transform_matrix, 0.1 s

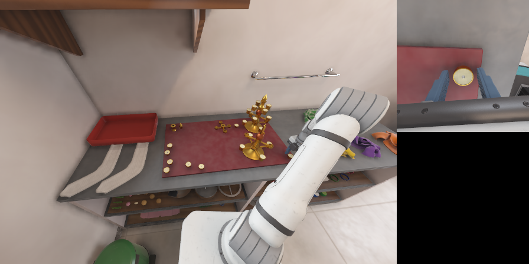R 482 -387 35, 0 0 -100, -96 -27 0, 46. Base. Camera 5 152 691, 71 2 -70, 3 -100 0
matrix: 0.269 -0.963 -0.004 0.482 -0.963 -0.269 0.000 -0.387 -0.001 0.004 -1.000 0.035; gripper: 0.046
base: 0.000 0.000 0.000

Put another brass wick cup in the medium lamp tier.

matrix: 0.265 -0.964 -0.004 0.481 -0.964 -0.265 0.000 -0.387 -0.001 0.004 -1.000 0.035
